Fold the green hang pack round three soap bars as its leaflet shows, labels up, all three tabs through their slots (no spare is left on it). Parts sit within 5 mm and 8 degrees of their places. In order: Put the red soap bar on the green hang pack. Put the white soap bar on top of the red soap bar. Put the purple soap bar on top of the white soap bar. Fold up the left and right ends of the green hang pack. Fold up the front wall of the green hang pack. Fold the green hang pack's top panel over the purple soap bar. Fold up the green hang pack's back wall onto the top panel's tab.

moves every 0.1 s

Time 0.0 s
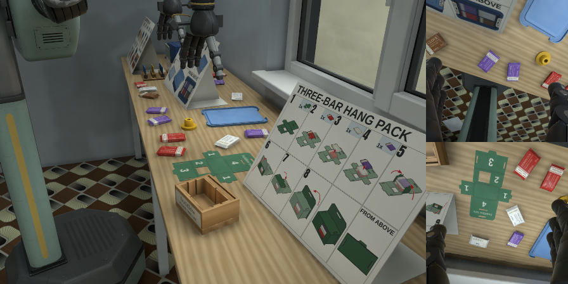C525 R493554488500600500445500584126t500425645i523574647m500574647r477574647e437475441 L461553599500600500555500416126t500576645i523426647m500426647r477426647e403474643

R498499500 L498499500
R494505502500502500500t500503500i500496500m500496500r500496500e500500500 L496507499500503500500t500496500i500504500m500504500r500504500e500499500
R489515505500506500500t500507500i500493500m500493500r500493500e498498500 L492520498500508500500t500493500i500508500m500508500r500508500e498497501
R481527509500511500500t500510500i500491500m500491500r500491500e496495501 L486537497500513500500t500490500i500510500m500510500r500510500e498497501
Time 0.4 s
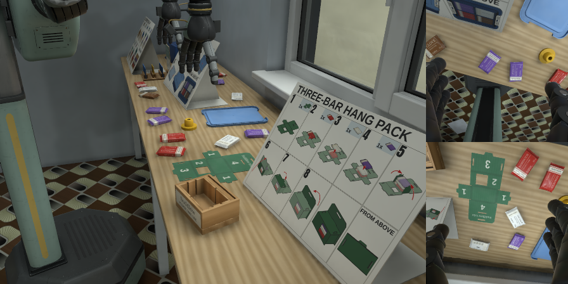C525 R490558489500600500451500587120t500430645i523568647m500568647r477568647e437474441 L459559598500600500548500412120t500570645i523432647m500432647r477432647e403473643

R474537512500515499500t500510500i500490500m500490500r500490500e497492503 L481550496500518500500t500489500i500510500m500510500r500510500e501506504
R470544513500518499500t500509500i500490500m500490500r500490500e502500501 L479557495499521500500t500491500i500510500m500510500r500510500e506519507
R469547514501519500500t500507499i500489499m500489499r500489499e509515497 L479560495499522499500t500493500i500510500m500510500r500510500
R469549515501519500500t500506499i500489499m500489499r500489499e514526494 L479560495499522499500t500494500i500511500m500511500r500511500
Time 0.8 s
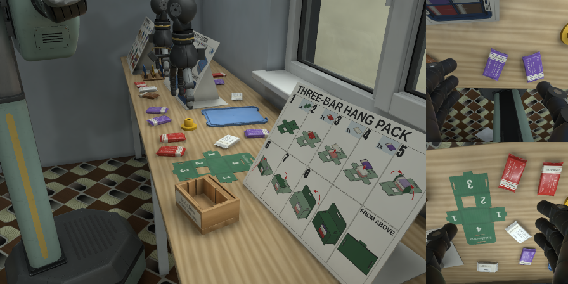C525 R478578495500600500475500597097t500440645i523555647m500555647r477555647e437475441 L451584596500600500518500402097t500560646i523445647m500445647r477445647e405479645

R469548515501519500500t500506500i500491500m500491500r500491500e518530497 L480558494500521500500t500494500i500510500m500510500r500510500
R469546514500519500500t500507499i500496500m500496500r500496500 L483548495500517500500t500493500i500504500m500504500r500504500
R470543513500518500500t500508499i500497500m500497500r500497500 L487534497500512499500t500492499i500503500m500503500r500503500
R475534510500514499500t500499500i500498500m500498500r500498500 L491518499500507499500t500502500i500501500m500501500r500501500
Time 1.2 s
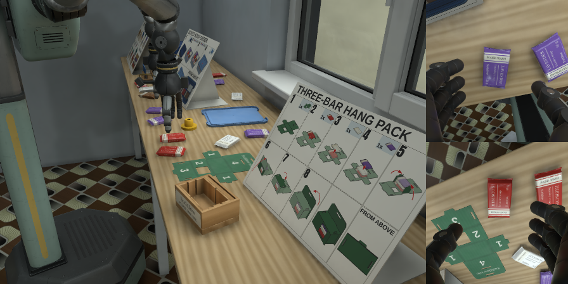C525 R466598501500600500502500600083t500447645i523548646m500548646r477548646e446489440 L445603594500600500496500400083t500553645i523452647m500452647r477452647e409490645

R482524508500510499500t500504501i500495500m500495500r500495500 Lt500497500i500505500m500505500r500505500
R490513504500505500500t500501500i500499500m500499500r500499500 L498500500t500499500i500501500m500501500r500501500
R495505502t500505500 Lt500495500
Rt500506500i500499500m500499500r500499500 Lt500494500i500501500m500501500r500501500
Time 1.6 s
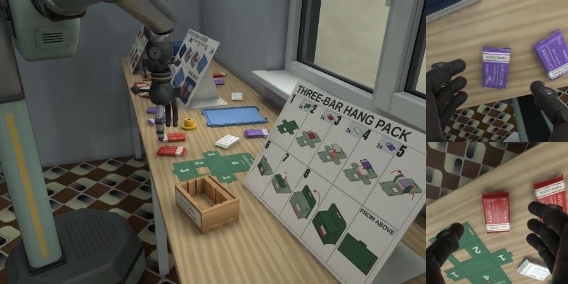C525 R462604502500600500509500600079t500449645i523546646m500546646r477546646e448498440 L445604594500600500494500400080t500551646i523454647m500454647r477454647e409491645

Rt500503500i500501500m500501500r500501500 Lt500489500i500505500m500505500r500505500
Lt500500499i500499500m500499500r500499500
Lt500501500
hold
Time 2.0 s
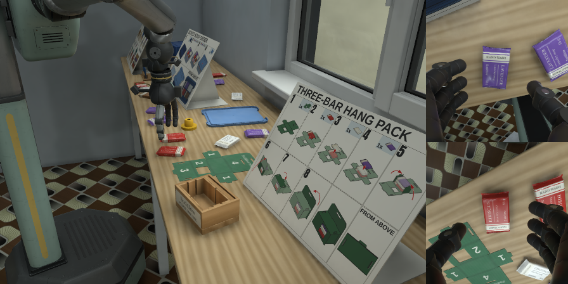C525 R462604502500600500509500600078t500451645i523547646m500547646r477547646e448498440 L445604594500600500495500400077t500548645i523454647m500454647r477454647e409491645

R498498500 L498498500t500501500
hold
hold
R500500500i500499500m500499500r500499500 L498501501
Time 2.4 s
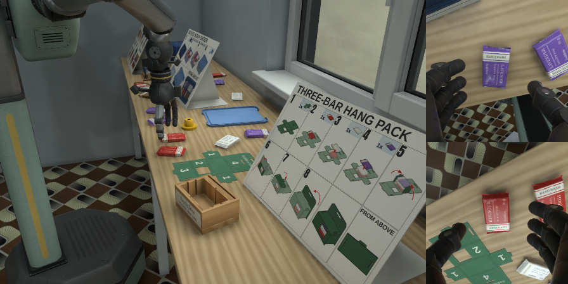C525 R462603502500600500509500600078t500451645i523547646m500547646r477547646e448497440 L444603594500600500495500400078t500549645i523453647m500453647r477453647e409491645

R504509499t500503500i500496500m500496500r500496500 L496510501t500496500i500503500m500503500r500503500
R507520499t500507500i500492500m500492500r500492500 L493521502t500493500i500507500m500507500r500507500
R508529499t500510500i500490500m500490500r500490500 L492529502t500490500i500510500m500510500r500510500
R508532498t500510500i500489500m500489500r500489500 L493531502499500500500t500490500i500511500m500511500r500511500
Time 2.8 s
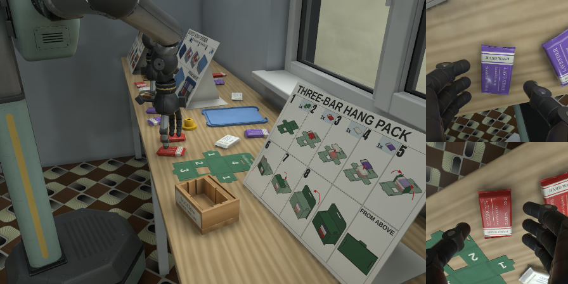C525 R466613502499600500509500600063t500458645i523538646m500538646r477538646e450505440 L442613595500600500494500400063t500542645i523461647m500461647r477461647e410496645

R504528499t500510500i500489500m500489500r500489500 L495527502t500491500i500512500m500512500r500512500
R500520500t500510500i500495500m500495500r500495500 L497520501t500490500i500505500m500505500r500505500
R498510500t500505500i500495500m500495500r500495500 L498511500t500495500i500505500m500505500r500505500
Rt500505500 Lt500494500i500504500m500504500r500504500
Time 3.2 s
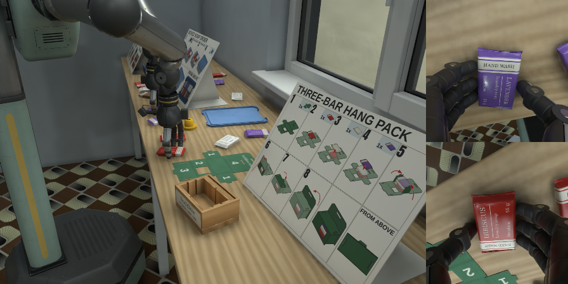C525 R467621502500600500509500600047t500466645i523531647m500531647r477531647e450514439 L442621595500600499494499400047t500534645i523468647m500468647r477469647e411503645

R499499500t500505499 Lt500496499i500503499m500503499r500503499
Rt500511497i500495499m500495499r500495499 Lt500490498i500505499m500505499r500505499
Rt500516495i500492498m500492498r500493498 Lt500484495i500508498m500508498r500507498
Rt500515496 Lr500508498
Rt500516496i500491498m500491498r500491498 Lt500484496i500510498m500509498r500509498
R499497500 L499497500
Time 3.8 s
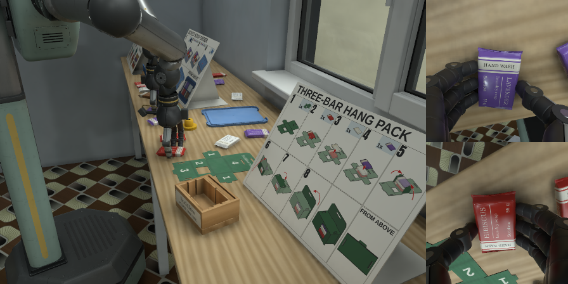C525 R467621502500600500509500600045t500468645i523530646m500530646r477530646e450514439 L442621595500600499495499400044t500532645i523470647m500470647r477470646e411503645

R499485500 L499485501
R502473499501498499500 L498473502500498500500
R509472494501489499500 L497471506500489500500
R515479489500479500500 L496477509500478500500
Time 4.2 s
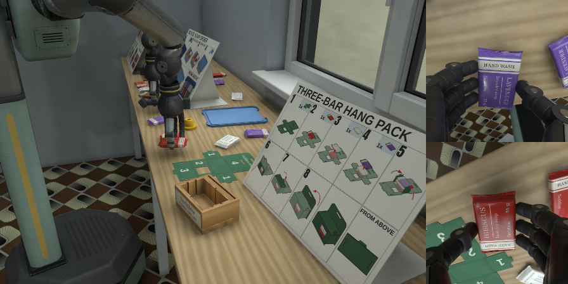C525 R469611500501600500498500600045t500468645i523530646m500530646r477530646e449504440 L441611597500600500506500400044t500532645i523470647m500470646r477470646e409497648

R519488487500470500500 L497485511500470500500
R522494486500465500500 L498491510500465501500
R523497484500463500500 L497494511500464501500
R523498483500464500500 L497495512500464500500e493503512
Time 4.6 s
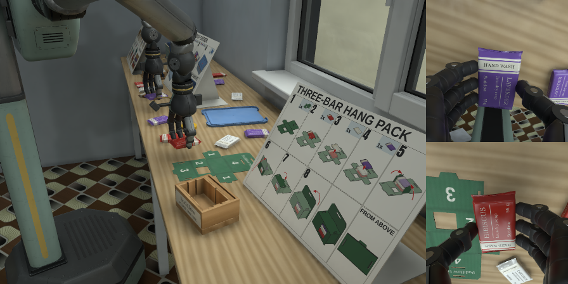C525 R479609494500600501449499586045t500468645i523530646m500530646r477530646e448496440 L440607601500600499554500416044t500532645i523470647m500470646r477470646e406498654

R523499483500463500500 L496495512501463500500
R523498483499463499500 L496495512501463500500
R524498483499463499500 L496495512500464500500
R524498483500463499500 L496495513500464500500
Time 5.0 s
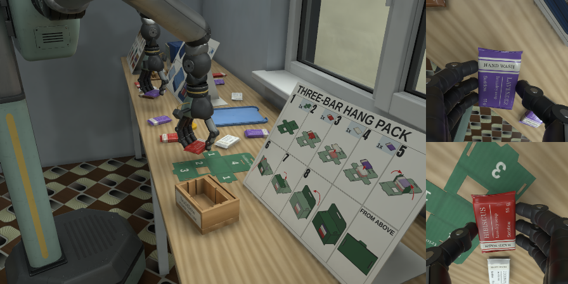C525 R490609486500600500411500546045t500468645i523530646m500530646r477530646e449495441 L439605607500600500590500457044t500532645i523470647m500470646r477470646e402500660

R524498483500463500500 L496495513500464500500
R523498483499464500500 L496495512500464500500
R522499484499464499500 L496495512500463500500e493502508
R521499485500467499500 L497495513500464500500
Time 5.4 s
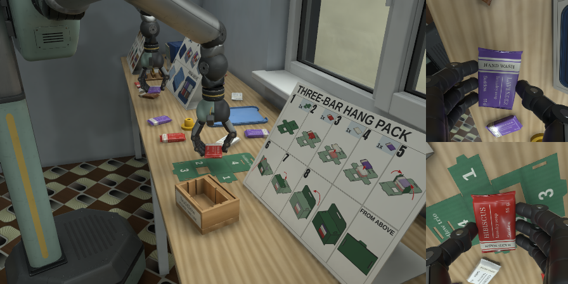C525 R501609479500600500400500494045t500468645i523530646m500530646r477530646e450496442 L438604612501600500599500511044t500532645i523470647m500470646r477470646e398502665

R516498488500474500500 L496494513500464500500e492496508
R510498492500482500500e505502503 L496495512500464500500e493492505
R504498496500491499500 L496495512500465500500e494495505
L496495512500467501500e494501506
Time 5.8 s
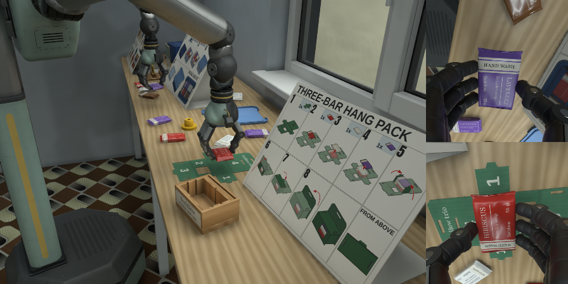C525 R505608476500600500404500472045t500468645i523530646m500530646r477530646e452496443 L437602617500600500580500560044t500532645i523470647m500470646r477470646e395500668

L497496509500474501500
L498497506500483500500
L499498503500492500500
hold
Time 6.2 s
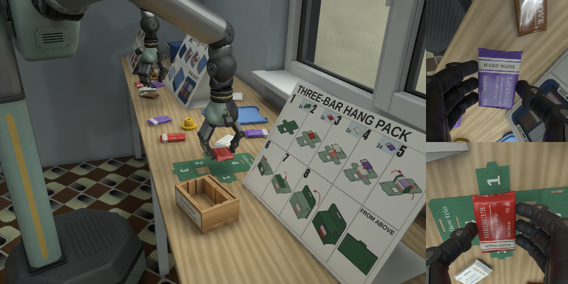C525 R505608476500600500404500472045t500468645i523530646m500530646r477530646e452496443 L437601619500600500565500576044t500532645i523470647m500470646r477470646e393501670

hold
hold
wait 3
L498499500500499499500
R497498499
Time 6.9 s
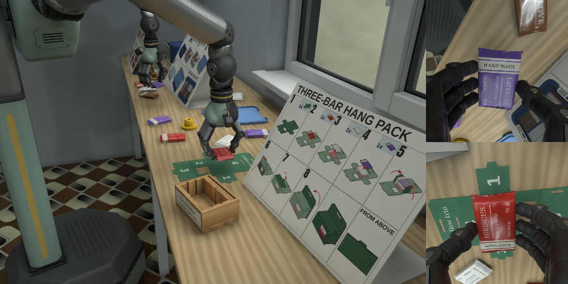C525 R505608476500600500404500472045t500468645i523530646m500530646r477530646e452496443 L437601619500600500565500576044t500532645i523470647m500470646r477470646e393501670

L499499500500500500500
R498498500
hold
R497504504500499500500
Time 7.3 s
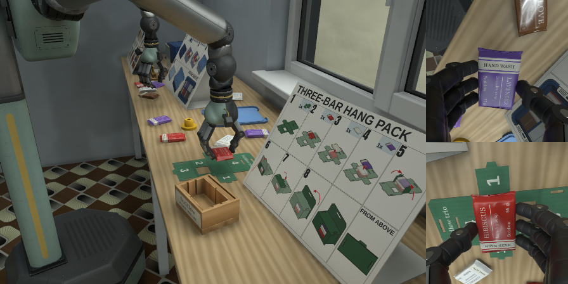C525 R505608476500600500404500472045t500468645i523530646m500530646r477530646e452496443 L437601619500600500565500576044t500532645i523470647m500470646r477470646e393501670

R495512510
R495518513e507524502
R495519512e510514507
R495517508e510504508
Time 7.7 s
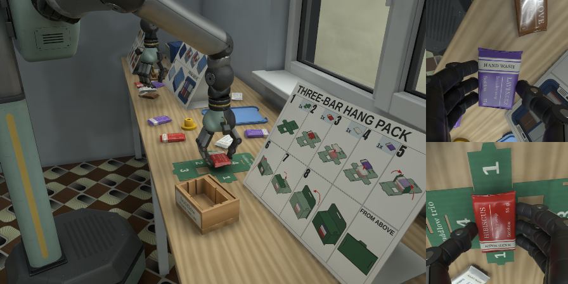C525 R504617482499600500404499471045t500468645i523530646m500530646r477530646e454503444 L437601619500600500565500576044t500532645i523470647m500470646r477470646e393501670

R497513504e509501508
R498508501e507501507 L498500500
Re503502503
hold
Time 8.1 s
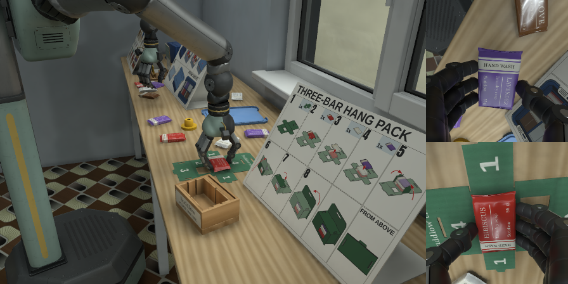C525 R503620482500600500404500471045t500468645i523530646m500530646r477530646e456503445 L437601619500600500565500576044t500532645i523470647m500470646r477470646e393501670

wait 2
R498499500t500508498i500496499m500496499r500496499
R498500500t500499500i500499500m500499500r500499500
R498499500i500501500m500501500r500501500
R499496500
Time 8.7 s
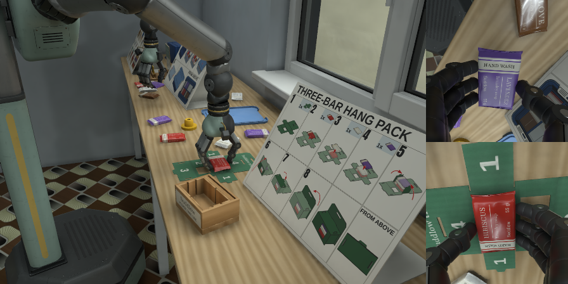C525 R503620482500600500404500471048t500466645i523531646m500531646r477531646e456504445 L437601619500600500565500576044t500532645i523470647m500470646r477470646e393501670

R499485501t500499500i500501500m500501500r500501500
R499473503500498500500i500501500m500502500r500502500
R500471509500488500500t500496500i500505500m500505500r500505500
R501478515499477500500t500492500i500509500m500509500r500509500
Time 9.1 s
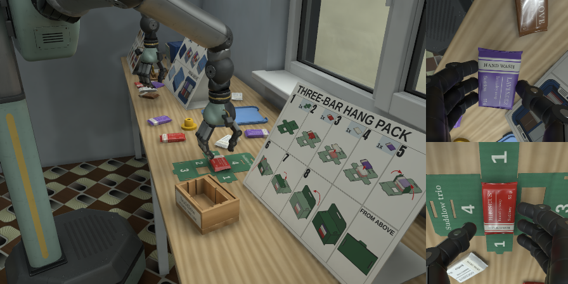C525 R504611485500600500409500460053t500464645i523534646m500534646r477534646e455501444 L437601619500600500565500576044t500532645i523470647m500470646r477470646e393501670

R502487518499469500500t500489500i500511500m500511500r500511500 L499499501
R503492519500465500500t500489500i500511500m500511500r500511500
R504494520500464500500
R504494521500464500500
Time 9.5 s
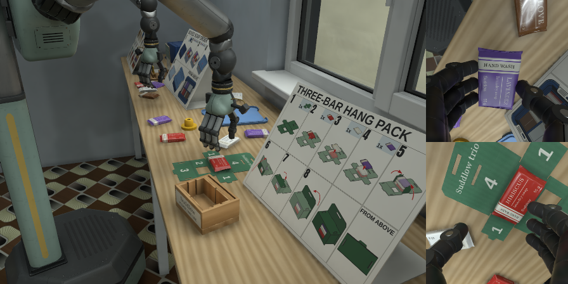C525 R506608494500600499441499419075t500453645i523546646m500546646r477546646e460492452 L437601619500600500565500576044t500532645i523470647m500470646r477470646e393501670

R504494523500463500500i500502500
R504494523500463500500
R504495523500463500500
R505495523501463500500
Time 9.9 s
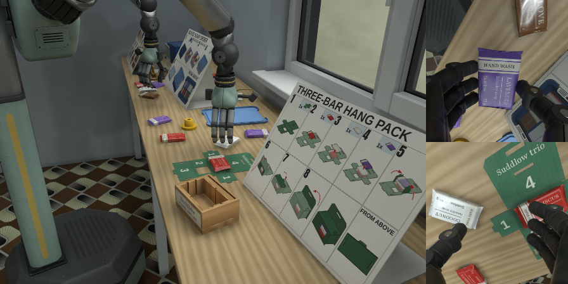C525 R508606504500600499493499400077t500452645i523547646m500546646r477546646e467485464 L437601619500600500565500576044t500532645i523470647m500470646r477470646e393501670

R505494523501464500500e510491523
R504494522500464499500
R504495522500464499500
R504495523500464500500
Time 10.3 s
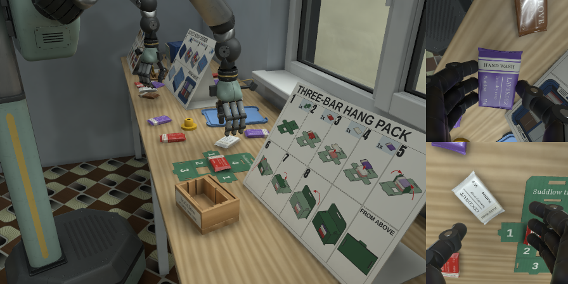C525 R511605514500600500546499411077t500452645i523547646m500546646r477546646e470480474 L437601619500600500565500576044t500532645i523470647m500470646r477470646e393501670

R504495523500464500500
R504495521500467500500
R503496516500474500500
R501497510501483500500
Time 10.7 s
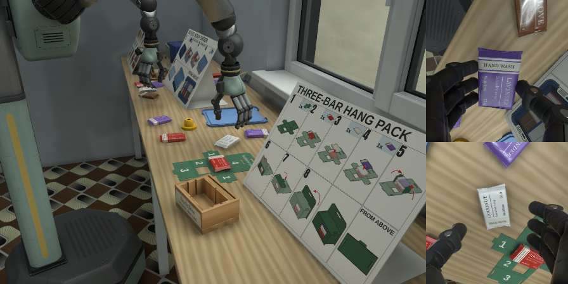C525 R512603522500600499580500439077t500452645i523547646m500546646r477546646e473476485 L437601619500600500565500576044t500532645i523470647m500470646r477470646e393501670

R500497505501491500500
hold
hold
hold
R497510498t500504500i500496500m500496500r500496500
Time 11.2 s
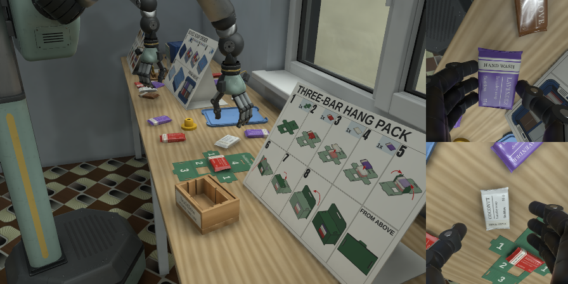C525 R512603523500600500583500444077t500452645i523547646m500546646r477546646e473475486 L437601619500600500565500576044t500532645i523470647m500470646r477470646e393501670

R495522496500500499500t500507500i500493500m500493500r500493500
R494530495t500510500i500490500m500490500r500490500
R494531495t500512500i500489500m500489500r500489500
R496527497500499500500t500512500i500488500m500488500r500488500
